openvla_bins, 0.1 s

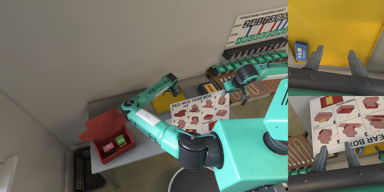R 478 -12 908, 2 44 90, -98 17 -6, 37. L 188 -20 1256, 1 44 90, -99 15 -6, 54. Base. Camera 1872, -5 -62 -78

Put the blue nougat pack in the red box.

128 128 128 128 128 128 86 145 120 138 129 130 130 125 128 128 128
